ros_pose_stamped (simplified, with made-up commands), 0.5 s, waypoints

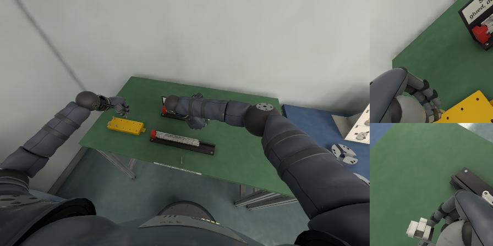R 568 -44 109, 74 -41 -54, -67 -48 -56, 12, tips 15 26 124, 15 62 126, 7 44 67, -10 41 60, -21 40 54. L 543 376 109, 3 4 -100, -99 12 -2, 0, tips 15 -40 125, 24 -57 126, 6 -53 126, -10 -41 61, -21 -40 55. Base. Head 7 54. Camera 123 9 651, 59 7 -81, 12 -99 0
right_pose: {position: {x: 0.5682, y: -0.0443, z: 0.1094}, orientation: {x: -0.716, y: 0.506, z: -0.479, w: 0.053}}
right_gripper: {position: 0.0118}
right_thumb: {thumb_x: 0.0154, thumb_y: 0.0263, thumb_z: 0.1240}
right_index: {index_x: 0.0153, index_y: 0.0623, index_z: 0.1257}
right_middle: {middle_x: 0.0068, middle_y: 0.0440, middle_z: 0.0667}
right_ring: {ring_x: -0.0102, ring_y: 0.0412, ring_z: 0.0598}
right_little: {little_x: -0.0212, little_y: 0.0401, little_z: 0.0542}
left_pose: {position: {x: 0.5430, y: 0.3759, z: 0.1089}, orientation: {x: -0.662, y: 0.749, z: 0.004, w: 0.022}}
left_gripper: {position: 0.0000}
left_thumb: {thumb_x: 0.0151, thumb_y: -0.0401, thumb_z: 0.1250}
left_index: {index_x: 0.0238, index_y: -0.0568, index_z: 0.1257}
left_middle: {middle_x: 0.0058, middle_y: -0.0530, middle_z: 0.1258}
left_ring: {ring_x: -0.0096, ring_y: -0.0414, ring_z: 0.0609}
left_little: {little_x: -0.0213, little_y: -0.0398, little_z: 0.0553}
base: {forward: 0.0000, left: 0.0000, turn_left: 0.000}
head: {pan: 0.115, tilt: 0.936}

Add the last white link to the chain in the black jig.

right_pose: {position: {x: 0.5646, y: -0.0378, z: 0.1183}, orientation: {x: -0.520, y: 0.598, z: -0.561, w: 0.240}}
right_gripper: {position: 0.0000}
right_thumb: {thumb_x: 0.0152, thumb_y: 0.0328, thumb_z: 0.1228}
right_index: {index_x: 0.0159, index_y: 0.0561, index_z: 0.1247}
right_middle: {middle_x: 0.0067, middle_y: 0.0439, middle_z: 0.0666}
right_ring: {ring_x: -0.0104, ring_y: 0.0415, ring_z: 0.0595}
right_little: {little_x: -0.0207, little_y: 0.0401, little_z: 0.0542}
left_pose: {position: {x: 0.5245, y: 0.2991, z: 0.1129}, orientation: {x: -0.665, y: 0.747, z: 0.008, w: 0.023}}
left_thumb: {thumb_x: 0.0160, thumb_y: -0.0447, thumb_z: 0.1238}
left_index: {index_x: 0.0230, index_y: -0.0534, index_z: 0.1247}
left_middle: {middle_x: 0.0057, middle_y: -0.0519, middle_z: 0.1254}
left_ring: {ring_x: -0.0105, ring_y: -0.0406, ring_z: 0.0603}
left_little: {little_x: -0.0209, little_y: -0.0398, little_z: 0.0553}
base: {forward: 0.0003, left: 0.0000, turn_left: 0.000}
head: {pan: 0.112, tilt: 0.936}
